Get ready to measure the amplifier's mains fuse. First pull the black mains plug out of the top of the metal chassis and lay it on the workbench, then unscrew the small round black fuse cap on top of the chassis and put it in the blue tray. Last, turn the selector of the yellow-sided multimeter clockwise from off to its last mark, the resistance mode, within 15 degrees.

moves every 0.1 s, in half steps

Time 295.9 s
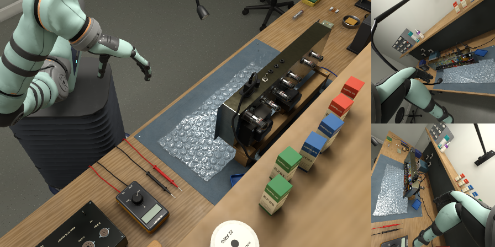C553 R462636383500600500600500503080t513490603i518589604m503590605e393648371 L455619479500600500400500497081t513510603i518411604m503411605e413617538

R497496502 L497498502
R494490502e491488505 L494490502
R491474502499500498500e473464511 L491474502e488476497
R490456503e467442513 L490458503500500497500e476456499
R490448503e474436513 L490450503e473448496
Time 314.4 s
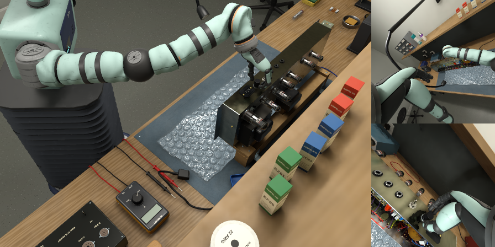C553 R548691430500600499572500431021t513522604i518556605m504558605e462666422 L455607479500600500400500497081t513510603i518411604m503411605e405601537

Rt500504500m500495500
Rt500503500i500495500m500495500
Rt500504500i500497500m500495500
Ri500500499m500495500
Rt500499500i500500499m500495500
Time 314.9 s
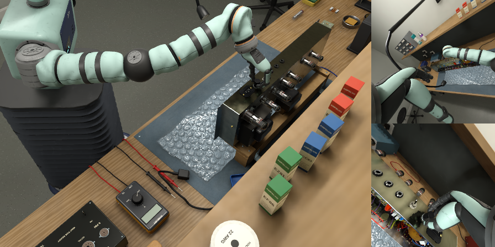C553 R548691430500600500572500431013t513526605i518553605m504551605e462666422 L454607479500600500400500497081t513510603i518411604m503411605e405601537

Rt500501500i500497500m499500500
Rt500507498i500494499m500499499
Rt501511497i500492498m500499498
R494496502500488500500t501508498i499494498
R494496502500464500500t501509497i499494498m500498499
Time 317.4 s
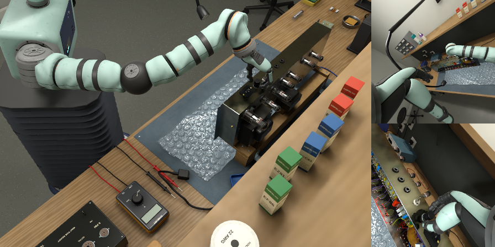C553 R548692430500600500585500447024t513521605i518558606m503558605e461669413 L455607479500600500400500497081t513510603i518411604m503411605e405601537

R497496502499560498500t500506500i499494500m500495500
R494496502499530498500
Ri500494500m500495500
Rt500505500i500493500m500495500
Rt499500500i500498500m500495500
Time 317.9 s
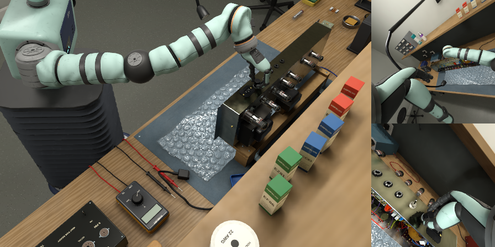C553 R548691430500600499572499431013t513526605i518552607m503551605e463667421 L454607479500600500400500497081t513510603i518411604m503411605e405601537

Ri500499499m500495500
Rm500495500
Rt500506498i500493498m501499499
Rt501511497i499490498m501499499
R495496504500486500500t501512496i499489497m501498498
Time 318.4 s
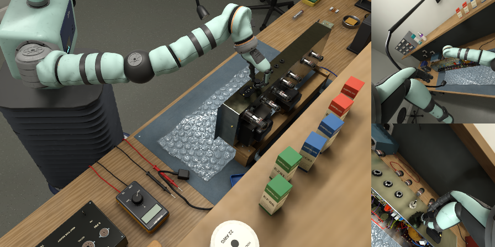C553 R548691430500600499572499431011t513526605i518552606m504549605e463667421 L455607479500600500400500497081t513510603i518411604m503411605e405601537

R495496504500462500500t501511497i499490497e497504458
R496498501501442502500m500496498
R496496501501430502500
R494496502500424500500t501512496i499489496
R494496502500424500500t502514496i499488496m500496498
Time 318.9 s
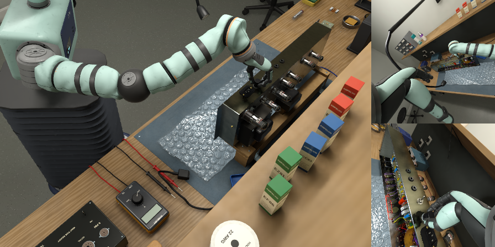C553 R548691430500600499598500478010t513528604i518552606m503549605e460670407 L455607479500600500400500497081t513510603i518411604m503411605e404602537

R495496504501424502500i499487496m500495498
R497496502501424502500
R497496502502426499500
R495498504502434499500
R494498502500454500500t501507498i500494498m500498499
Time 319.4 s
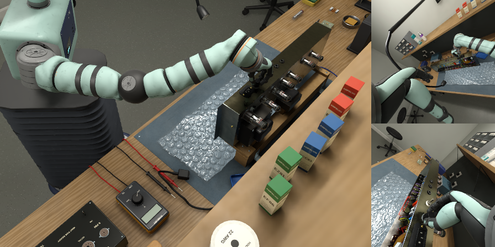C553 R548691430500600500587500549010t513527605i518551606m503549605e460672408 L455607479500600500400500497081t513510603i518411604m503411605e404602537

Rt500501500i500501500m500501500
Rt500499500
Rt500499500i500502500m500502500
R497498502500516500500t500498500i500502500m500502500
R497498502500546500500t501497500i500502500m500503500
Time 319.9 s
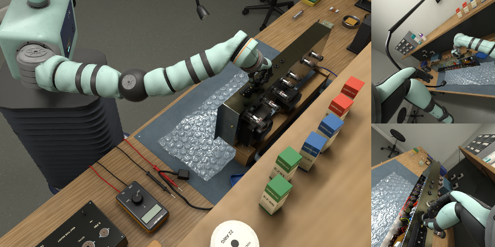C553 R548691430500600500587500549014t512525605i518554606m503551605e460671408 L454607479500600500400500497081t513510603i518411604m503411605e404602537

R496496501500572500500t501494500i500507499m500508500
R494496502500588500500t500496500i500505499m501506500
R495496504500596500500i499503499
R498496504499600498500i499500500
R498494504499594498500e516472564
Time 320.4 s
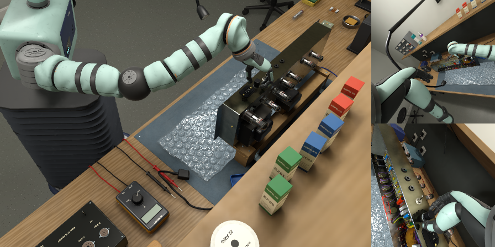C553 R548692430500600500592500461025t513521605i517559606m504558605e460670409 L454607479500600500400500497081t513510603i518411604m503411605e404602537

R498496504500584500500i500499500
R495494504500560500500t500507500i500494500m500495500
R494496502499528498500t500506500i500494500
Rt500506500i500494500m500495500
Rt500506500i500493500m500495500
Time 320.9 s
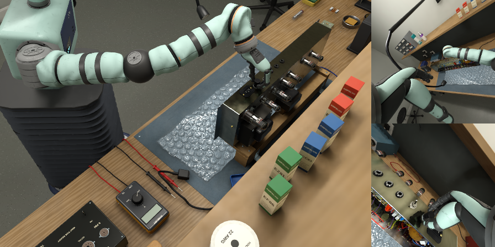C553 R548691430500600500572499431014t513526605i518553606m504553605e462666421 L454607479500600500400500497081t513510603i518411604m503411605e404602537

Rt500504500i500499500m500495500
Rt500501499i500499499m500495500
Rt500505498i500494498m500499499
Rt501510497i500490498m500498499
R496496501500488500500t501514496i499489497m500497498
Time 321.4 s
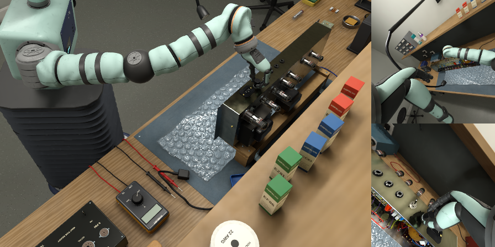C553 R548691430500600499573500432011t513527605i518552606m503550606e462666421 L455607479500600500400500497081t513510603i518411604m503411605e404602537

R496496501500464500500i499490497
R496496501500442500500
R496496501501430502500t501514496i499489497
R496496501501424502500t501515495i499488496m500496498
R496496501500422500500t501516495i499487496
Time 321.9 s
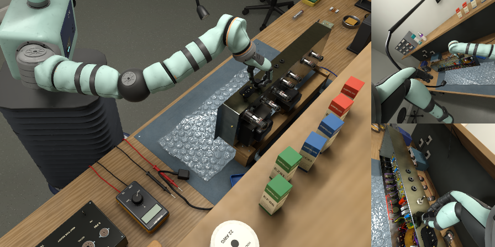C553 R548691430500600499599500485010t512528605i518552606m503550605e460670408 L454607479500600500400500497081t513510603i518411604m503411605e404602537

R496496501500422500500
R497498502501424502500m501496498
R497498502501428502500t502515495
R497498502502434499500
R497496502502454499500
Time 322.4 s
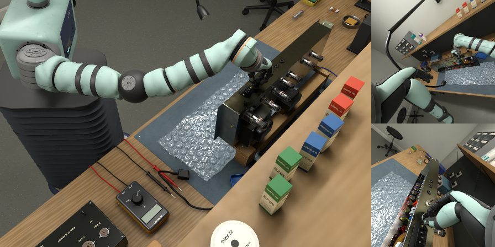C553 R548691430500600500587500549010t512528605i518552607m503550605e460672408 L454607479500600500400500497081t513510603i518411604m503411605e405602537

R495492504500480500500
R495486504
R495480504t502514496i500489496m500496499
R494476502t502512496i500490496m500497499
R496476501
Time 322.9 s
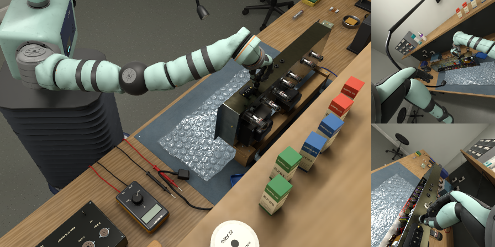C553 R548688430500600500585500553010t512528605i519551606m503550605e461668411 L454607479500600500400500497081t513510603i518411604m503411605e404602537

R496480501
hold
R495494504
hold
hold
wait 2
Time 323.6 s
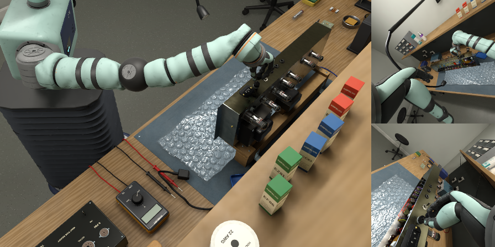C553 R548686430500600500585500553010t512528605i519551606m503550605e461666413 L455607479500600500400500497081t513510603i518411604m503411605e405602537

R493498503
hold
hold
hold
R485484481500502500500t503512497
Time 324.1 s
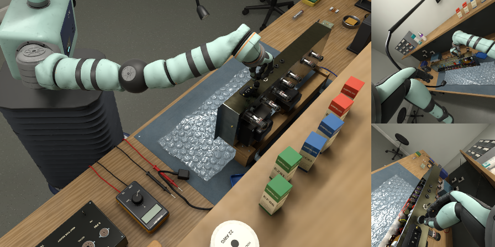C553 R548686430500600500585500553010t512528605i519551606m503550605e461666412 L454607479500600500400500497081t513510603i518411604m503411605e404602537

R475470459500506500500
R467464439500510500500t503511497i499491497
R460466424500514500500e473498434
R457484417500518500500m500498499
R455504415500518500500t502512496
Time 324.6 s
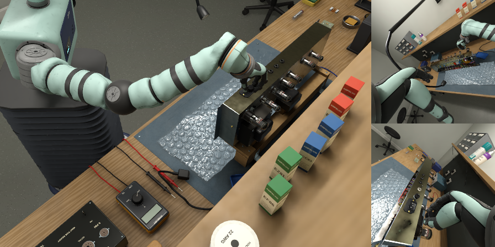C553 R538680410500600500591500542010t513527605i519551606m503550605e454668395 L454607479500600500400500497081t513510603i518411604m503411605e404602537

R455516415500520500500t502513496i498490497m500497499
R457522417500520500500t502514496i498489497
R461530419498520501500
R466540422498522501500
R479556432500522500500
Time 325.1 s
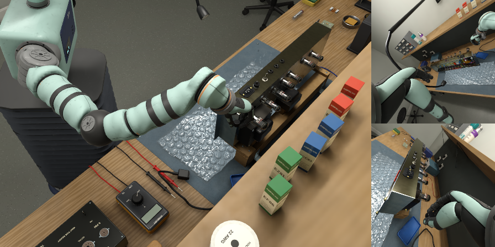C553 R529688389500600499597500525010t513528605i517552606m503550605e441675376 L454607479500600500400500497081t513510603i518411604m503411605e405602537

R493570444500520500500
R510582464500518500500
R523588481500516500500
R529590492500514500500
R532590498500512500500
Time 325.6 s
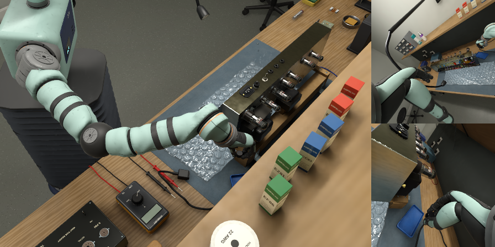C553 R534714379500600500600500507010t513528605i517552606m503550605e439685374 L455607479500600500400500497081t513510603i518411604m503411605e405602537

R532588498499512498500
R530588496497512500500
R529586497499512498500
R527580499499512498500
R523562500499508498500
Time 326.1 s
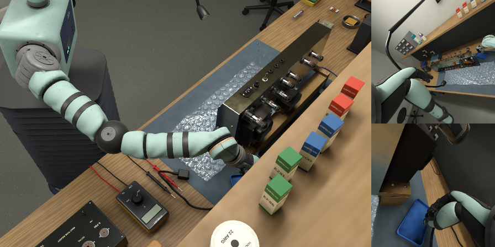C553 R541736378500600500600500497010t513528605i517552606m503550605e445695383 L454607479500600500400500497081t513510603i518411604m503411605e405602537

R517542502499506498500
R507518502t501514496
hold
R495496504
hold
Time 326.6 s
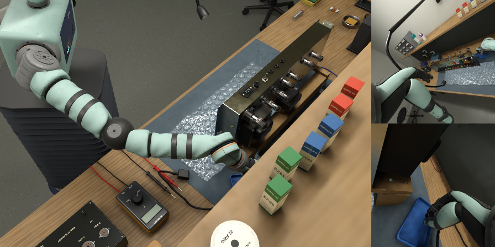C553 R544743377500600499600500494010t513528605i517552606m503550605e448697387 L454607479500600500400500497081t513510603i518411604m503411605e405602537

R497498502
R500508503
R500520503
R498526501500502500500
R497526502
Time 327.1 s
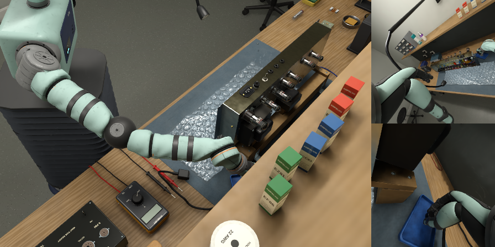C553 R545748377500600500600500493010t513528605i517552606m503550605e449699389 L455607479500600500400500497081t513510603i518411604m503411605e405602537

R497524502
R497520502
R497510502
Rt500510497i500491497m501498499
Rt500504499i500497499m500499500
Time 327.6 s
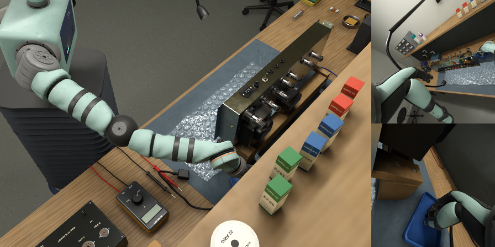C553 R545752377500600500600500493011t512527605i518551606m503550605e450700391 L454607479500600500400500497081t513510603i518411604m503411605e405602537

Rt500499500i500501500m500501500 L498498501
Ri499502500m500501500
Rt501499500i499503500m500502500
Rt501498500i500503500m500503500
Rt501494500i500506500m500506500
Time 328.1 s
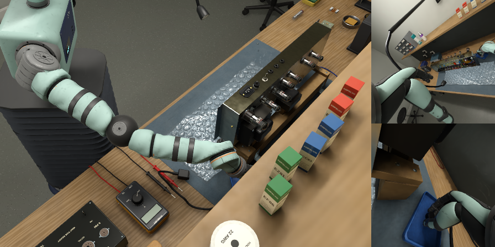C553 R545752377500600500600500493016t512525605i517554606m503553605e450700391 L454607479500600500400500497081t513510603i518411604m503411605e405602537

Rt501491499i500509499m500508500
R497498502500502500500t500491499i501508499m500505500
Rt500493499i501506499
R494484502500500500500t500496499i501503499
R494460502500498500500t500499499i500500499
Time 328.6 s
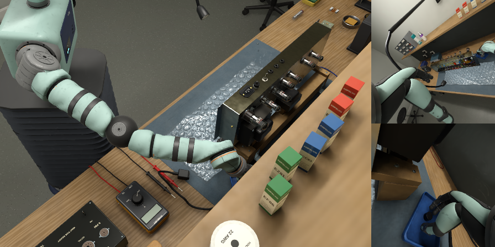C553 R545751377500600500600500493032t513516604i518563605m503559605e449700391 L455607479500600500400500497081t513510603i518411604m503411605e405602537

R484438500500490500500t500499500i500501500m500504500
R463424496500480500500e466478445
R448422493500472500500t500496501i500504501m500507500e456476435
R441424491500466500500
R436432490501464502500t500496500i500504500m500505500
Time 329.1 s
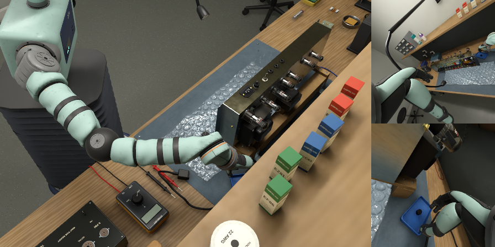C553 R534732375501600499599500516041t513512605i518566605m503566605e439695376 L454607479500600500400500497081t513510603i518411604m503411605e405602537

R429442488501464502500t500496500i500504500m500504500
R423454487501464502500m500504500
R415468483501464502500t500497500i500503500
R407480483503466500500
R401488482503466500500
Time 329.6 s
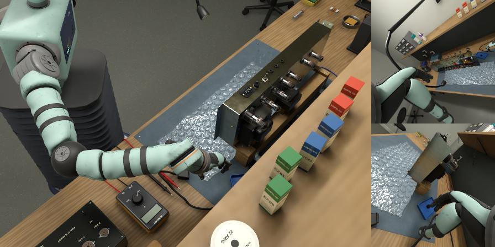C553 R511723370501600499588499547049t513508604i518571605m503570605e422690363 L455607479500600500400500497081t513510603i518411604m503411605e405602537

R400494480501466502500
R398498479501466502500
R398498479501464502500
R398498482501464502500
R399504483501466502500
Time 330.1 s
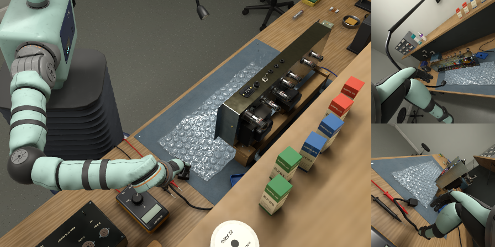C553 R487723365501600499570500571050t513508604i518571605m503570605e400684355 L454607479500600500400500497081t513510603i518411604m503411605e405602537

R402514483500466503500
R407526483500464503500
R414538482502466503500
R426538485501472502500
R443530489501478502500
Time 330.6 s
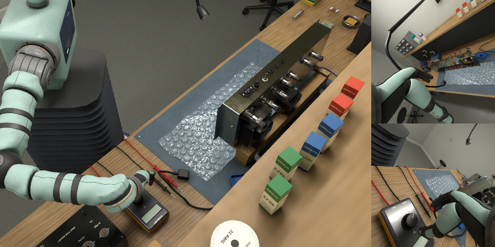C553 R462732360501600500544500590050t513508604i518571605m503570605e384687353 L454607479500600500400500497081t513510603i518411604m503411605e405602537

R463520496501486502500
R482508499
R493498501498498501500
hold
hold
hold
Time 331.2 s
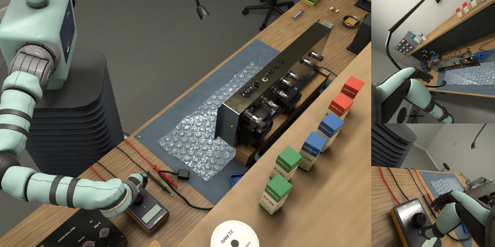C553 R459734359500600500540500592050t513508604i518571605m503570605e382688353 L455607479500600500400500497081t513510603i518411604m503411605e405602537

hold
R501496502
hold
hold
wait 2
R494518502t500503500i500498500m500499500
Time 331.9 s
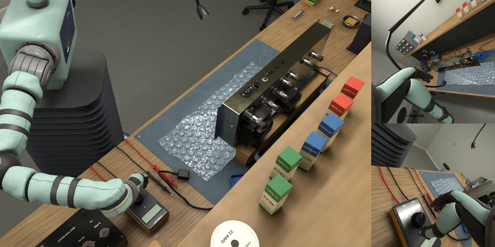C553 R459734359500600500540500592050t513508604i518571605m503570605e382688353 L455607479500600500400500497081t513510603i518411604m503411605e405602537

R493536503t500507500i500495500m500498500
R494538505t500501500i500499500m500499500
R495530504t500505500i500497500m500498500
R497516502t500501500m500498500
R498502501t500504500i500495500m500495500
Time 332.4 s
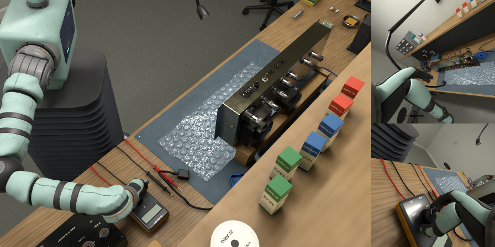C553 R458744360500600500540500592041t513513604i518567605m503568605e382694354 L455607479500600500400500497081t513510603i518411604m503411605e405602537

Rt500504500i500495500m500495500
Rt500504500i500495500m500495500
Rt500504500i500501500m500495500
Rt500499500m500494500
Rt500503499i499497499m500499499
R497496502499504498500t500509498i499493499m501498498
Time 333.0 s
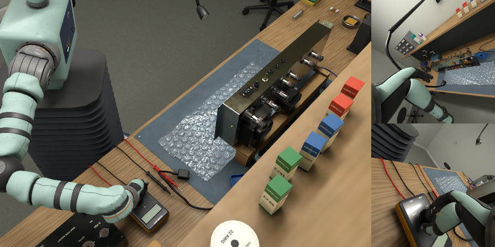C553 R459743360500600500540500592035t513516605i518565605m503562606e382694354 L455607479500600500400500497081t513510603i518411604m503411605e405602537

R497496502499524498500t500508499m501498499
R497496500500546500500t501508499
R496496501500562500500t501509499m500497500
R497496502500572500500i500493499m500496499
R498498501500576500500t502510498i500492499
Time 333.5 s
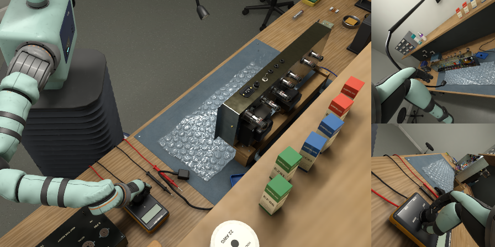C553 R458743360500600500576501565033t512518604i518564605m503563605e371693354 L454607479500600500400500497081t513510603i518411604m503411605e405602537

R498498501500576500500t502512498i500491499m500495499
R498496501499576498500
R498496501500576497500
R497498502502576499500t501512497i499491498e490472500
R498498501500576500500
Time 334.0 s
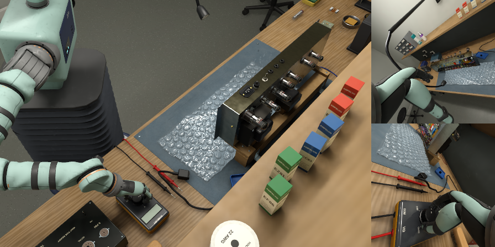C553 R458743360500600500600500498032t513518604i518563605m503562605e364684355 L454607479500600500400500497081t513510603i518411604m503411605e405602537

R498496501500576500500
R498496501500576500500
R498496501499578498500
R498496501499578498500
R498496501500576500500
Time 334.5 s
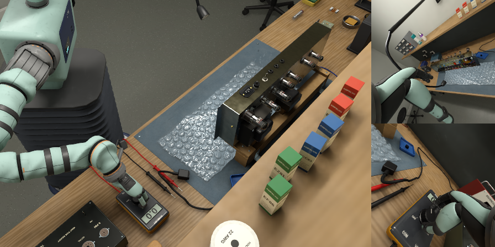C553 R458744360500600500573500432032t513517604i518563605m503561605e372681353 L454607479500600500400500497081t513510603i518411604m503411605e405602537

R498498501500576500500
R498498501500568500500
R498496501500558500500t501510498i499494499m500498499
R497496500500536500500t501503500i500498500m500499500e552450514
Rt501499500i500501500m501500500
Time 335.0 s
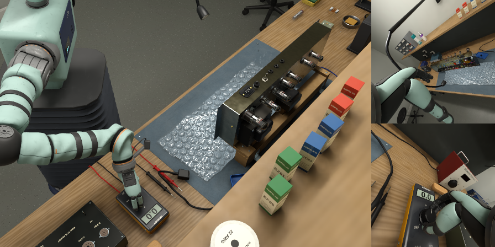C553 R459743360500600499528499404032t512517604i518563605m503562605e392664356 L454607479500600500400500497081t513510603i518411604m503411605e405602537

R498496501502502499500t501499500i500501500m500501500
R497496503502496499500t501498500i500502500m500502500e492514496
R498496504501472502500t501498500i500503500m500503500e455552485
R498496504500446500500t500498500i500503500m500503500
R496496501502426499500
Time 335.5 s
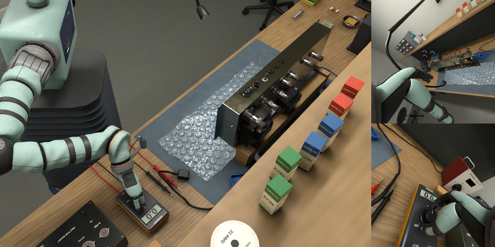C553 R459744360500600500545501411039t513514604i518567605m503565605e383675353 L455607479500600500400500497081t513510603i518411604m503411605e405602537

R494496499500410500500t500498500i500499500m500501500
R496496498499402498500i500499500m500501500
R497496500499400498500e442508511
R498498501500400497500e469492507
R500498503502400499500
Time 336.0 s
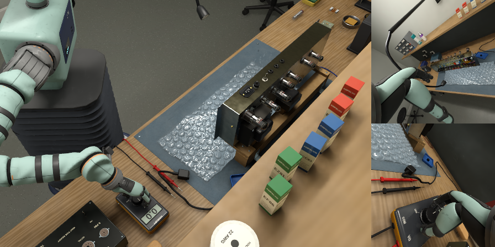C553 R458744360499600500598501481042t513512604i518567605m503567605e364684355 L454607479500600500400500497081t513510603i518411604m503411605e405602537

R500496500500402497500e510514500
R500494500500400497500
R500496503502400499500
R501496504502400499500
R500494503500406500500
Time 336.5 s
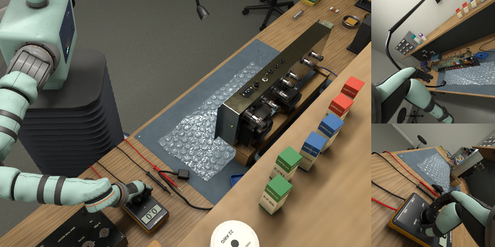C553 R458744359500600500573500568041t513512604i518566605m503567605e372691354 L454607479500600500400500497081t513510603i518411604m503411605e405602537

R498494504500418500500t500501500i500499500m500499500
R498494504500446500500t500505500i500495500m500495500
hold
Rt500505500i500495500m500495500
Rt500499500i500498500m500495500
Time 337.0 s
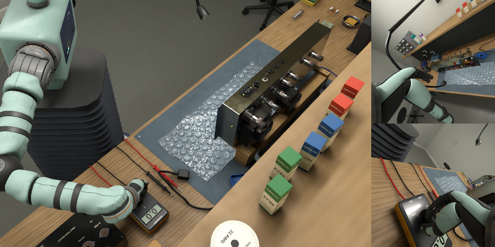C553 R459743360500600500540500592035t513515604i518563605m503562605e382692353 L455607479500600500400500497081t513510603i518411604m503411605e405602537

Ri500501500m500497500
Rt501505499i500497499m500499499
Rt501511499i499494499m500498499
R496496501499516498500m500497499
R497496502499540498500i500494499m500496499
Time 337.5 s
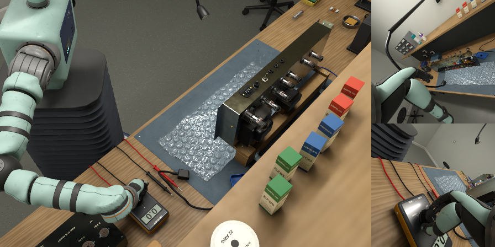C553 R459743360500600500544500590033t512516604i518562605m503561605e380691353 L455607479500600500400500497081t513510603i518411604m503411605e405602537

R497496502500560500500
R497496502500570500500t501510498i500493499
R498496501500574500500t502511498m501495499
R497496500500576500500t502512498i499492499
R496496501499578498500t502513497i499491498m500494498
